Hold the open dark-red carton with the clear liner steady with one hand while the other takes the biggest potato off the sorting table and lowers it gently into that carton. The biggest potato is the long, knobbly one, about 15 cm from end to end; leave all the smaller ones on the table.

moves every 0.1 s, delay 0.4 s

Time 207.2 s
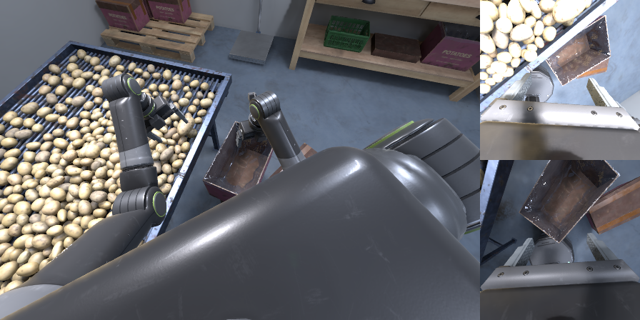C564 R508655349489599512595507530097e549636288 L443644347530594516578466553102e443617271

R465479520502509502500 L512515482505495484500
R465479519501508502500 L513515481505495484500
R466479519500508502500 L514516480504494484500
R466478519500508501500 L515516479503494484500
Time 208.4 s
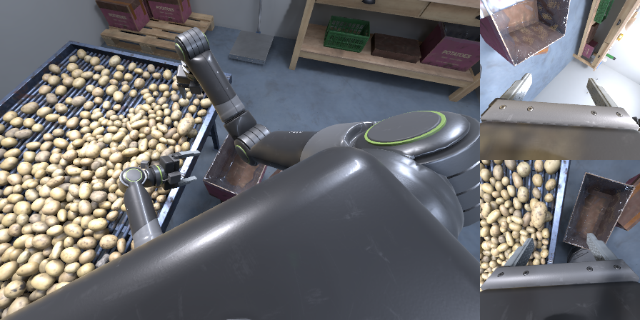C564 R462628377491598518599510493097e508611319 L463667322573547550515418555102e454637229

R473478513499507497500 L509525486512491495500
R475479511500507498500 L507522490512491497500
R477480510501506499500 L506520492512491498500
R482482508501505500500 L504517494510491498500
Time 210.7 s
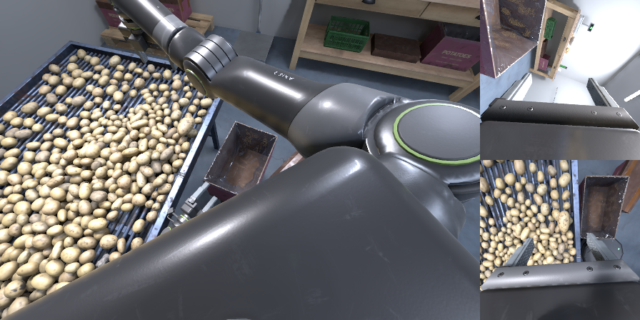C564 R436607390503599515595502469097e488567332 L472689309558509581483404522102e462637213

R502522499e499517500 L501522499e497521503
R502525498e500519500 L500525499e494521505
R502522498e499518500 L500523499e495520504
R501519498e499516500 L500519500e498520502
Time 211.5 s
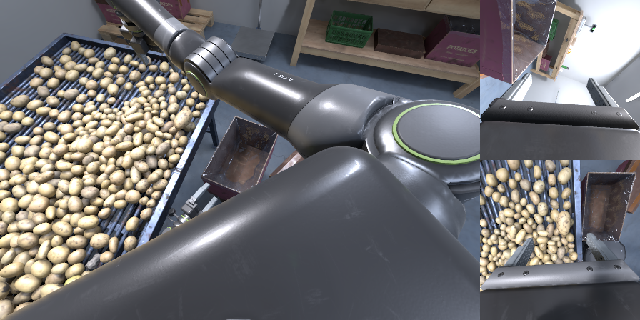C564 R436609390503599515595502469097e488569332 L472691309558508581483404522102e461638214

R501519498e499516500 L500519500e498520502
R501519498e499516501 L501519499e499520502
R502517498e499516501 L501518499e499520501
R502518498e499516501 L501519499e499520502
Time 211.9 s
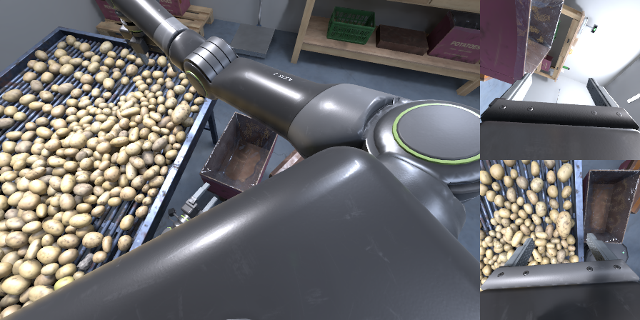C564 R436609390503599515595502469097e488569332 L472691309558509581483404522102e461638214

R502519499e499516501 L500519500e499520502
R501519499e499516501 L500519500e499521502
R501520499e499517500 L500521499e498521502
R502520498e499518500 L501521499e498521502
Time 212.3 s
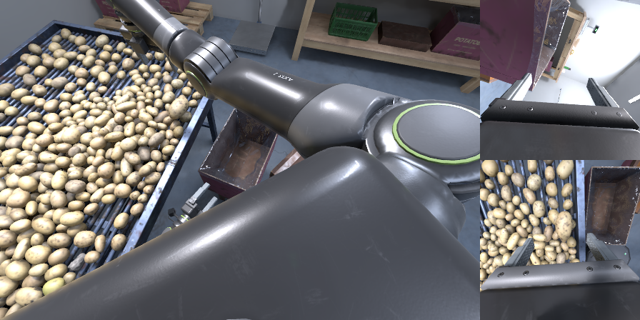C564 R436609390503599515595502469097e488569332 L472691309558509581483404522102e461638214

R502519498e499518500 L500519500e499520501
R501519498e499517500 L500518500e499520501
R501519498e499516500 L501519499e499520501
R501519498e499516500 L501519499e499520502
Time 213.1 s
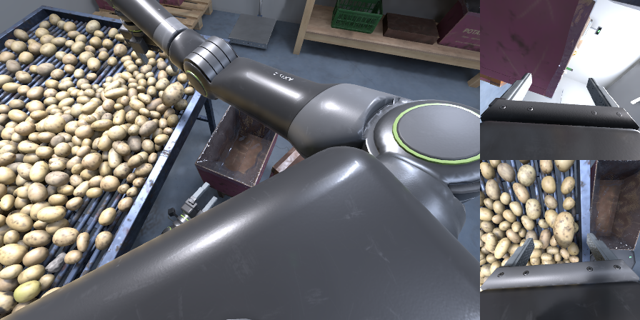C564 R436609390503599515595502469097e487569333 L472691309558509581483404522102e461638214

R501506499e499506501 L501506499e501510499
hold
hold
hold
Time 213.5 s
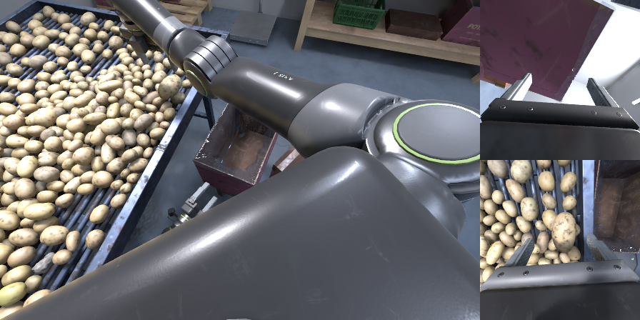C564 R436608390503599515595502469097e487568333 L472690309558509581483404522102e462638213

hold
hold
R502502497499501500500 L499495506501503501500
R503505495497501500500 L497490513502507502500
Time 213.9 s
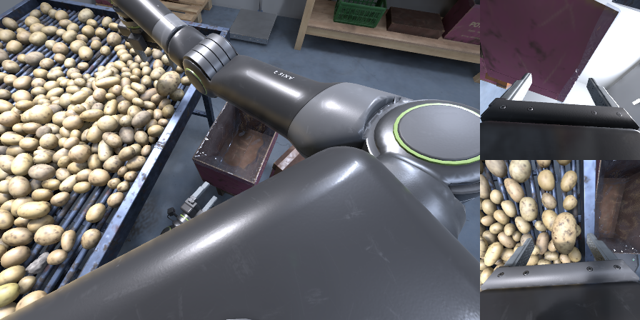C564 R436607390503599515595502469097e487567333 L472689309558509581483404522102e462637213

R504511493495501501500 L494485522502511504500
R504516492494502501500 L493484529500514505500
R503521495 L494491531494513503500
R502523498 L496501528489510502500
R502524498 L503505521490507502500
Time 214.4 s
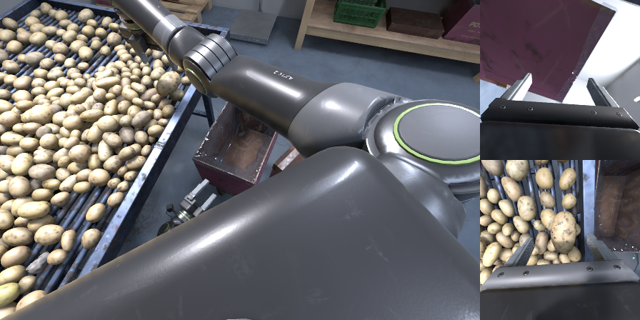C564 R436609389503599512595502468097e488568333 L471686314564508576487403522102e457638219

R502523498 L509506515493504503497
R502518498 L511505511495503503500
R502512498 L510503508497503503500
R502507497 L507502506498502502500
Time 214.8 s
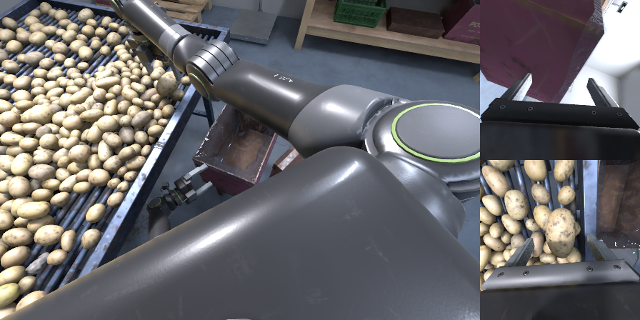C564 R437619388502600508594501466097e489571332 L469684327576519562496406533102e449636234

R502504497 L505501503499501501500
L503500501500501501497
hold
L501499499500500500497
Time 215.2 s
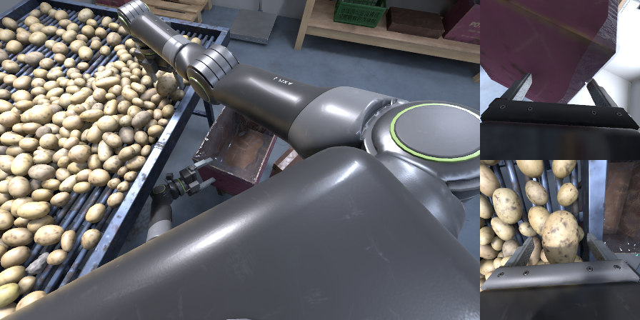C564 R437627388502600508594501466097e488572332 L473686331578526557501408539099e449634240

hold
L500499500500500500497
hold
L500499499500500500497
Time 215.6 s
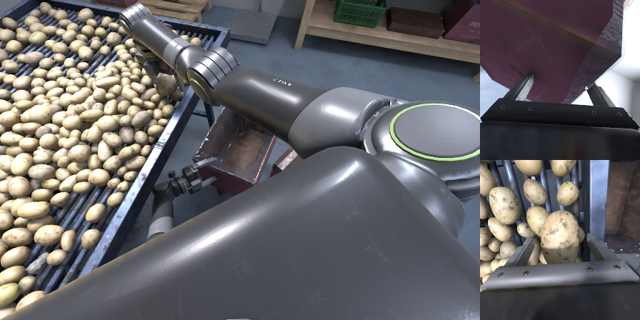C564 R437628388502600508594501466097e488572332 L474686332578527556503408540093e449634241

hold
L501499499500500500497
hold
L501499500500500500497
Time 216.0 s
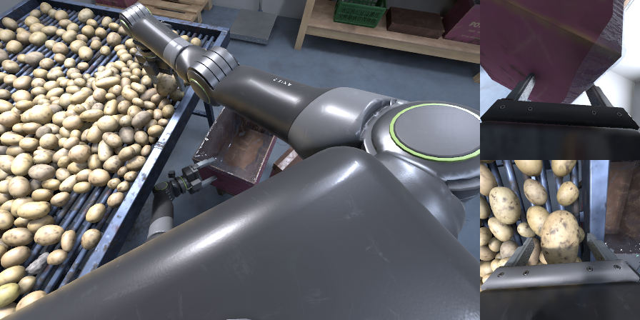C564 R437627388502600508594501466097e488572332 L474686332578527556503408540087e449634241

R502499498
L501500500501500500497
hold
L500500500501499499497
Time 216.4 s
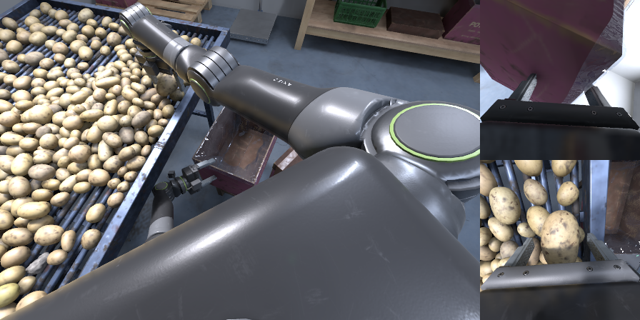C564 R437627388502600508594501466097e488572332 L474686332578527556503409540084e449634241

hold
hold
hold
L501500500
hold
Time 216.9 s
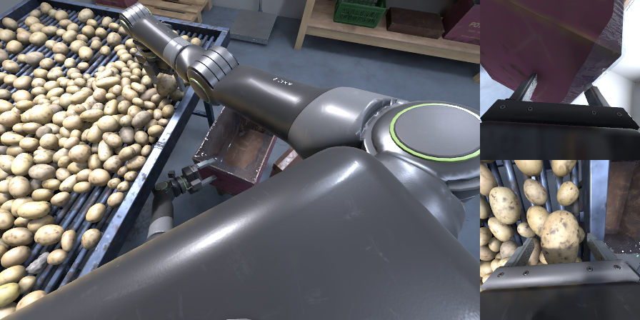C564 R437628388502600508594501466097e488572332 L474686332578527556503409540083e449634241

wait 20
L501500500500500500497
hold
L501500500501500500497
L501500500501499500497
hold
L501501500501500500497
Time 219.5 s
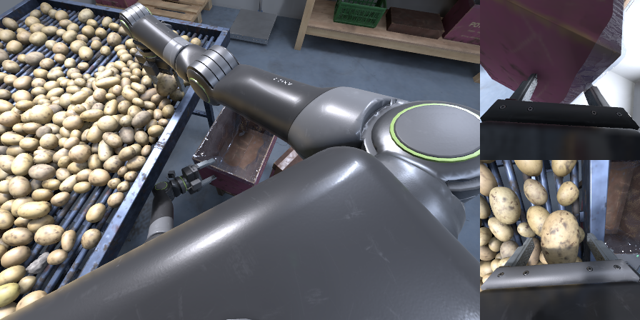C564 R437627388502600508594501466097e488572332 L474686332578527556503409541082e449634241

hold
hold
hold
hold
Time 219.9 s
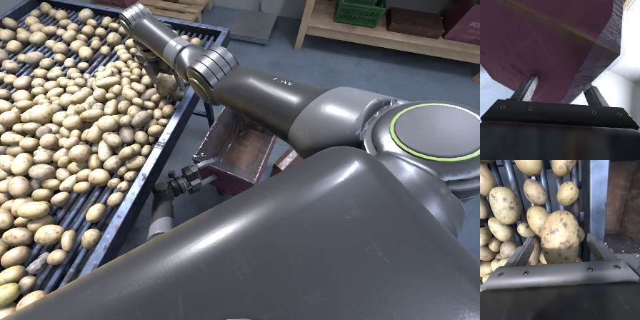C564 R437627388502600508594501466097e488572332 L474686332578527556503409540081e449634241

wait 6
R502499498499500500460
R502499498499500500460
R501499499500500500460
R502499498500500500460 L501501500500499500497
R502498498500500501460
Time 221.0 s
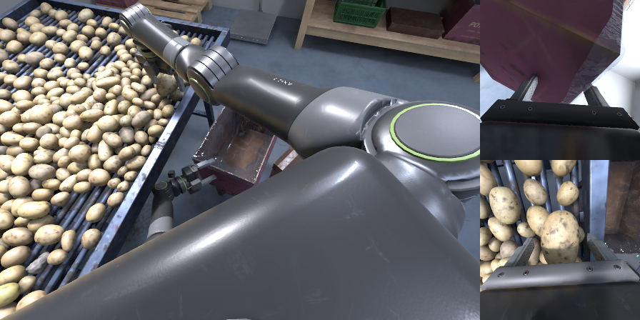C564 R437627388502600508594501466097e488572332 L474686332579527556503408540081e449634241

R502499498501500501490 L501501500501500499497
R502498498501500500490
R502494498500500500490
R502487499
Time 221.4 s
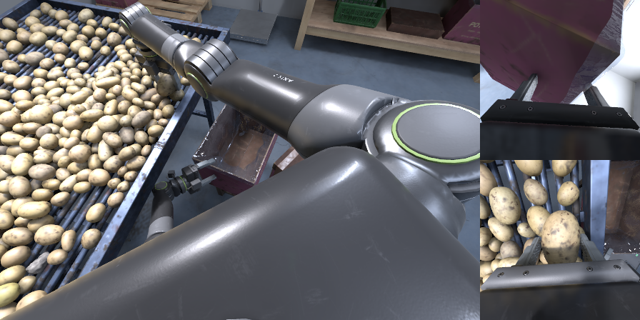C564 R437627388502600507594500466065e488570332 L474686332578527556503409540081e449634241

R502474499 L501501500500499500500
R502465498
R502468498499500500500 L501501500501499500497
R502478499 L501501500501499499497
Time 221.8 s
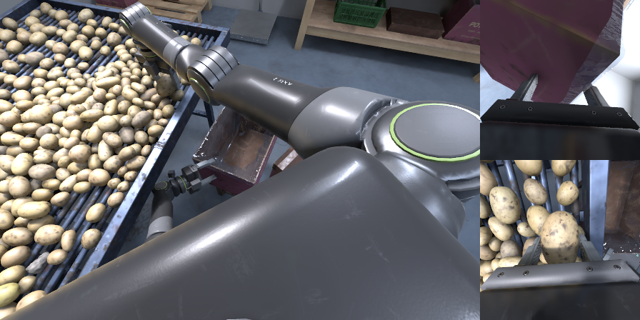C564 R437627388502600508594501466065e488572332 L474686332579527555503408540081e449634241

R502490499
hold
R501498499
hold
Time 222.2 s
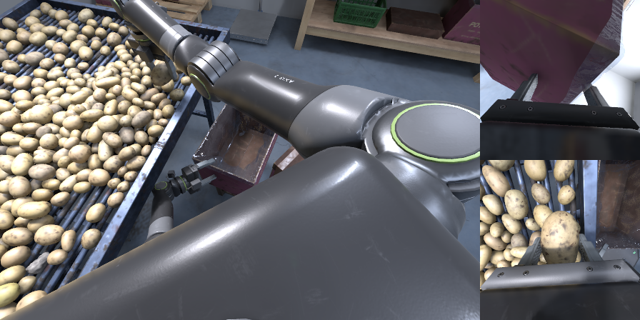C564 R437613388502600507594501466065e489568334 L474686332578527556503408540081e449634241

hold
L501501499500500500500
hold
L502501500501500500497
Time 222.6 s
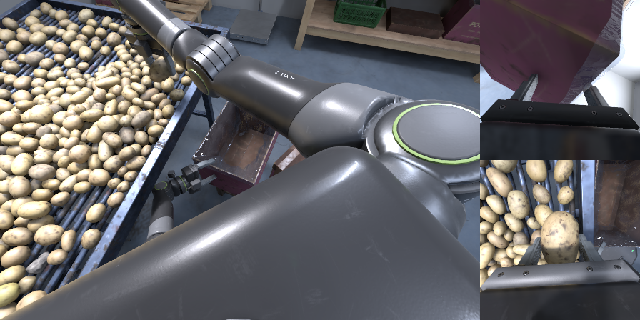C564 R437612388502600507594501466065e488568334 L474686332578527556503408540081e449634241

hold
L502501500500499499497
hold
hold
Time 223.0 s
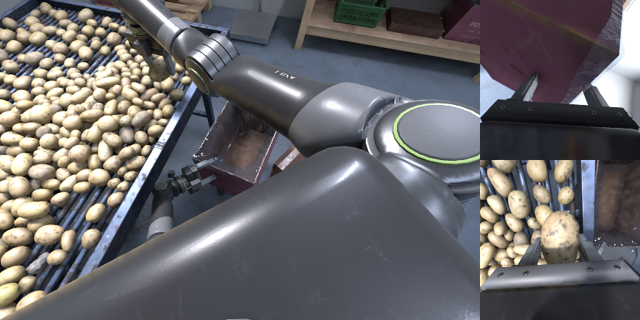C564 R437612388502600507594501466065e489567334 L474686332579527556503408540080e449634241

hold
hold
hold
hold
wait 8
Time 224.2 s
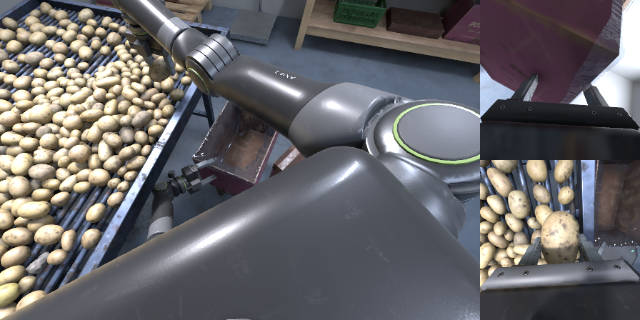C564 R437612388502600507594501466065e489567334 L474686332578527556502408540080e449634241

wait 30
R505497499501500501500
R510495499501500502500
R516493498502500504500
R521492497503500506500
R525495496504500507500
R528499496505501508500
R532505495505501508500 L502501499500500500497
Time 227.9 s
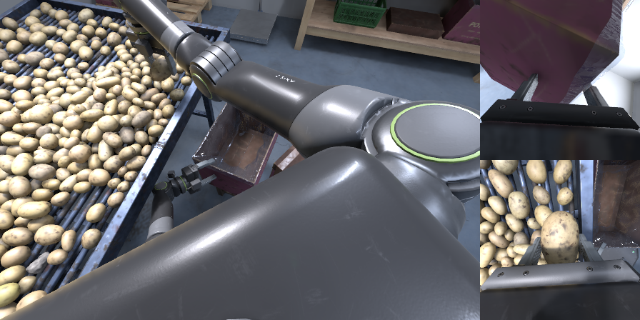C564 R440611388499600508594503466065e492576334 L474686332578527556502408540080e449634241

R535510493505502509500
R538517491504504508500 L502502500500500500497
R539524488503505506500
R537530486501506504500 L502501500501500500497
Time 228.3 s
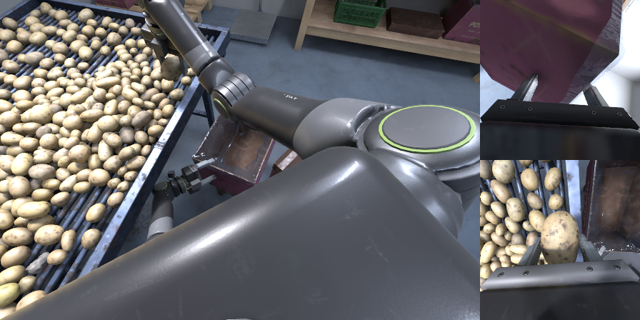C564 R449609387489598515593515466065e500590332 L474686332578527556502408540080e449634241

R534534485498507503500
R530539486496509502500
R526542486495511501500
R521543486494512500500
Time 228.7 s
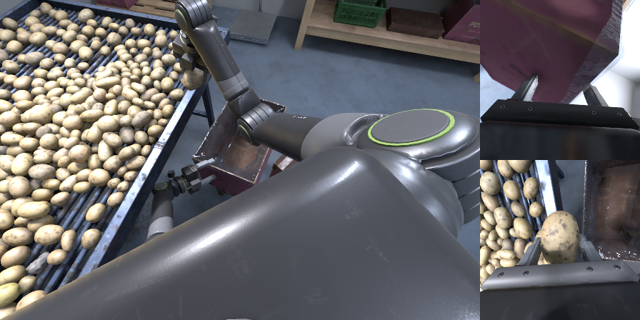C564 R465617383479595522589528463065e515609326 L474686332578527556503409540080e449634241

R518544486494513499500
R516545487494514499500
R515545487493514500500
R514545487493514500500
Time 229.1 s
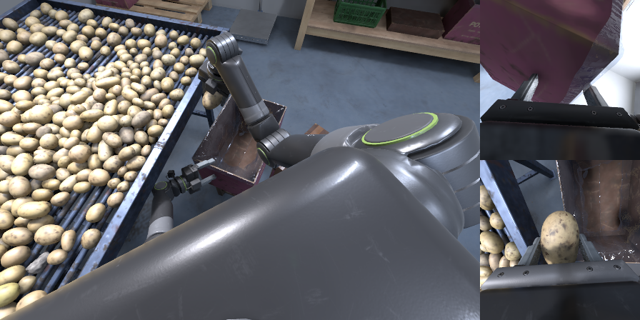C564 R480637376479596520580529448065e529624314 L474686332578527556503408540079e449634241

R513544488494514499500
R511543488494514498500
R511544487494514498500 L501501500500500499497
R511544487494515499500
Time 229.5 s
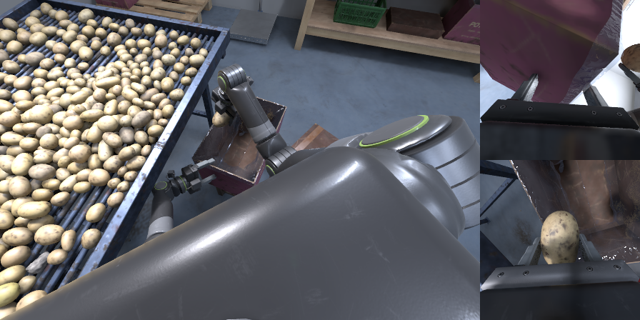C564 R486655371483597515569523431065e534629306 L474686332578527556503408540079e449634241

R511543487494515498500
R510543487495515497500
R509543487495515497500
R509543486496514497500 L502502500500499499497
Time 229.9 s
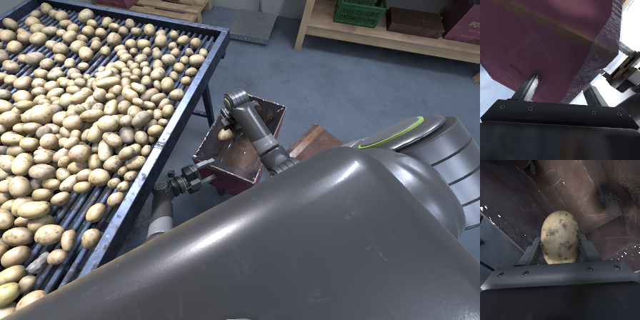C564 R491676366488599508552513416065e536632300 L474686333579527556503408540079e448634241

R509544485497514497500
R509544484497514496500 L501502499500500500497
R509544484498513495500
R508543483500511495500
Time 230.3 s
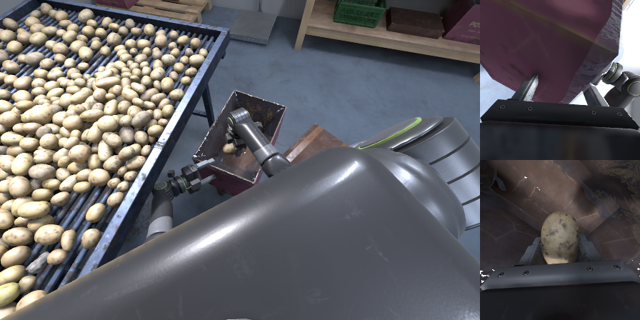C564 R496699359493600501529503404065e537633296 L474686333579527556503408540079e448634241

R507541483501510495500 L501502499500499499497
R506534484501508495500
R505526487502506496500
R504519490502504498500
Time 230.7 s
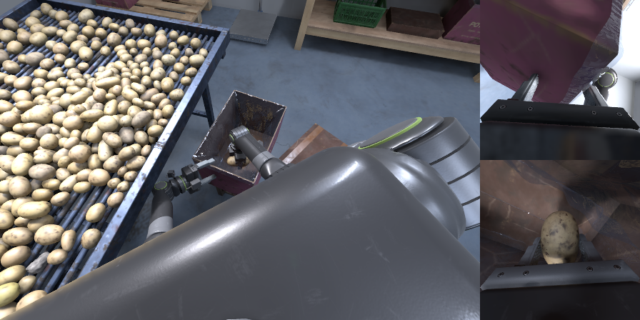C564 R500717353499600498510498401065e534633296 L474686333579527556503408540079e448634241

R503513492502502499500
R502508495
R501505496501501500500
R501503497 L502502499500500500500
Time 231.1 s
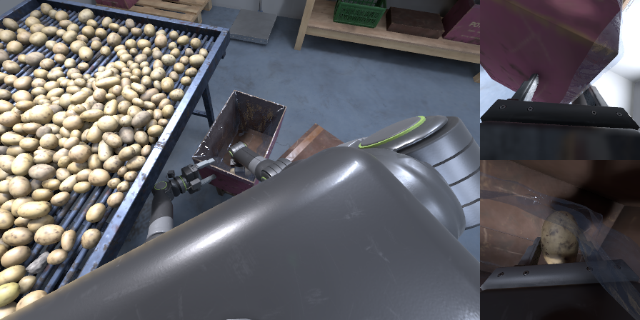C564 R503734346506600499496500400065e528630301 L474686333578527556503408540079e449634241

R501503497500501500500
R502503496 L501502499500500499497
R502504496 L501502499500500499497
hold
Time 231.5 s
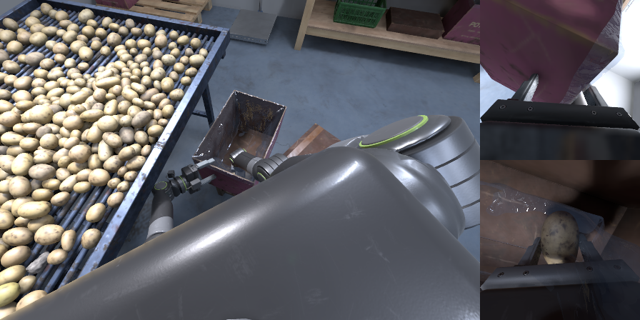C564 R503738344507600501495502400065e526629302 L474686333578527556503408540079e448634241

hold
hold
L502502499500500500497
hold
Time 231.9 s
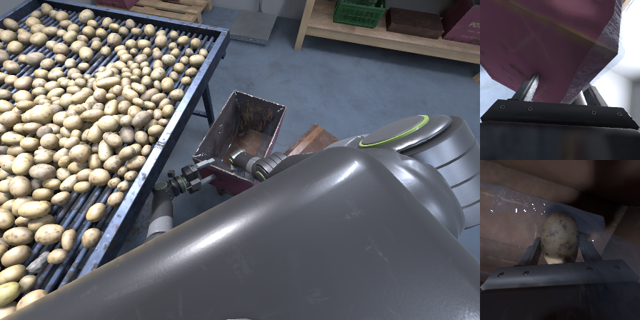C564 R503738345508600501494502400065e525628304 L474686333578527556503408540078e448634242

L502502499500500499497
hold
hold
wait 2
R502505496500500501523
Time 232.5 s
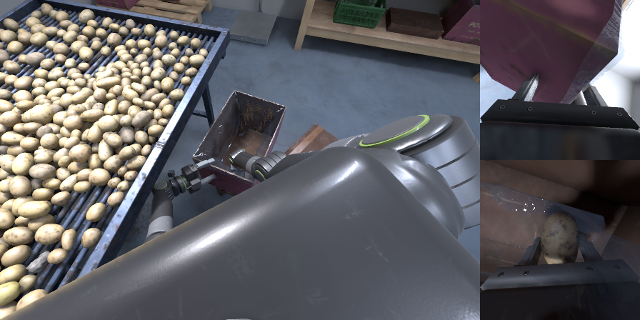C564 R503738345508600501494502400065e525628304 L474686333579527556503408540078e448634242

hold
L501502500500499500497
hold
L501502499
hold
R501497499
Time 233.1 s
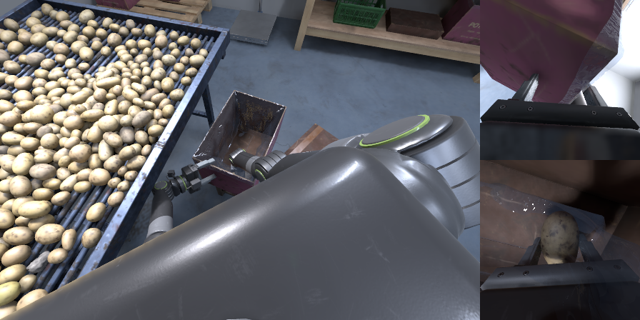C564 R503739344507600501494502400073e524628305 L474686333579527556503408540078e449634242

R501494501499499499500
R500490503497498499500
R499482506495496500500
R500475506493495501500 L501502499500500499524
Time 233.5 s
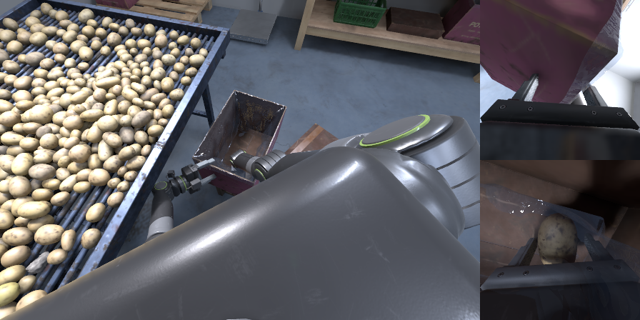C564 R504739343507600501494502400088e525628303 L474685333578527556503408540078e449634241

R499467507493493502500
R498461508494492503500
R498457506495491505500
R498455504497491506500
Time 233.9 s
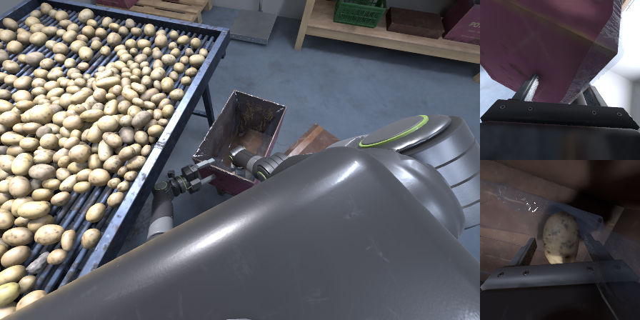C564 R503734345507600496498496400088e529630301 L474686333578527556503408540078e449634241

R498454502500490506500 L501499500
R498454501502489506500 L500499498
R498454500503487507500 L496498495502499499500
R498455498504486507500 L492497491504497498500
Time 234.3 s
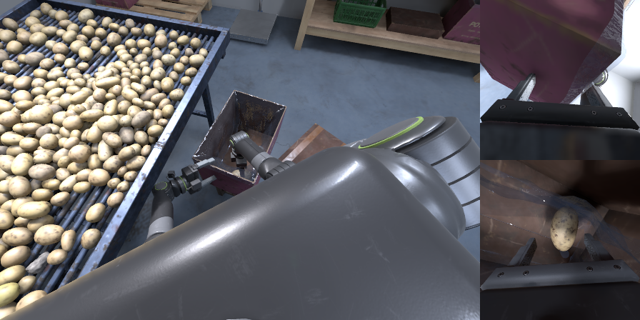C564 R503718348503599489510488401088e534633297 L474686332578527556503409540096e448634241

R498456497505486506500 L489493484507495497500
R498456497506486506500 L489490477510494497500
R498456497507486505500 L495493473511492497500
R498457496507486505500 L502499471509490497500
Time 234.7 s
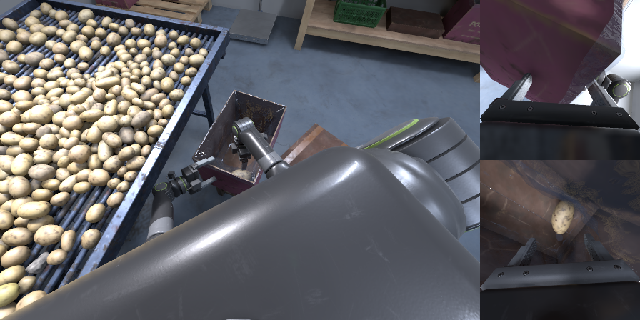C564 R502698349495599491528493404088e541635291 L473686332578525557501408539102e448634240

R499458496507486505500 L506509471505488496500
R499459497507486504500 L507515473501487496500
R499466497507488503500 L505515478498489497500
R499475498505492502500 L503511485498492497500
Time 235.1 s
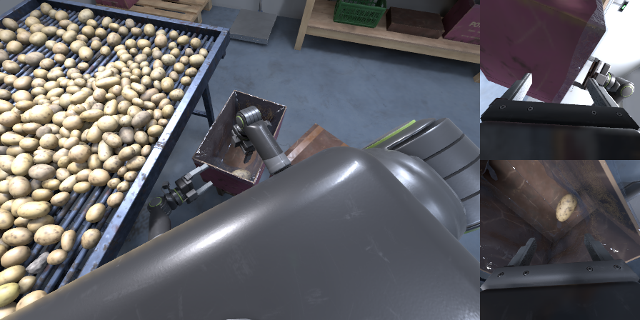C564 R501678348487599499548505412088e544637286 L470683323573514567494404527102e452637228

R499487499502496501500 L502506493
R499496500501498500500
hold
hold
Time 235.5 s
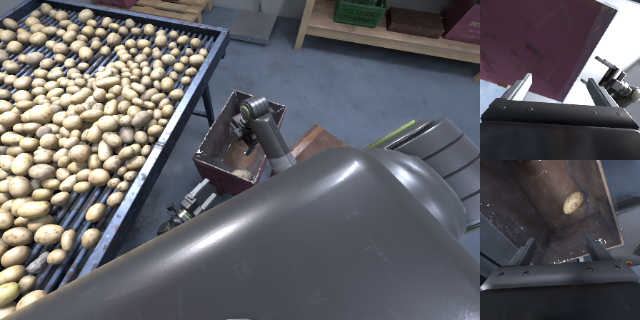C564 R500660347480598507565519426088e546637286 L472689311559509580484404522102e461637215

L500499499
hold
R499499500
R498499500
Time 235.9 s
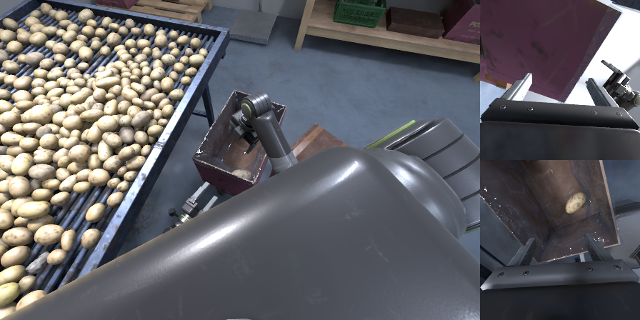C564 R500658347479598508567520428088e546637287 L472690310558508581483404522102e461637214

hold
hold
hold
hold
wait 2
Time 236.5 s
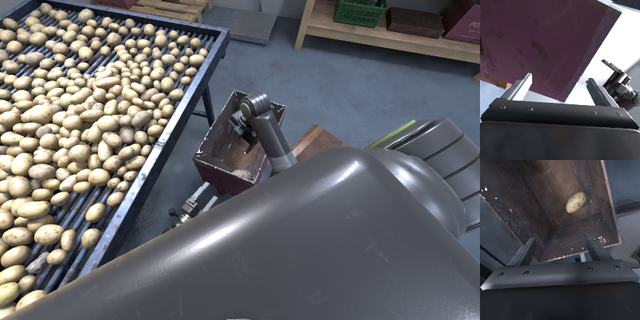C564 R500658347479598508567520428088e545637287 L472690310558508581483404522102e461637214

hold
hold
hold
hold
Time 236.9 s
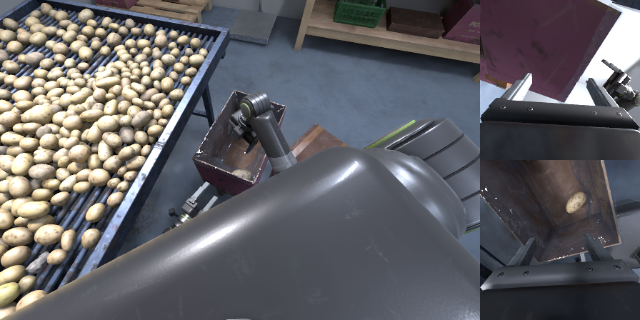C564 R500658347479598508567520428088e545637287 L472690310558508581483404522102e461637214

hold
hold
hold
hold
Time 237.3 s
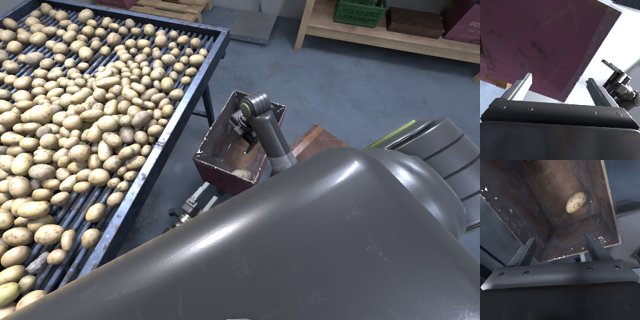C564 R500658347479598508567520428088e545637287 L472690310558508581483404522102e461637214

done
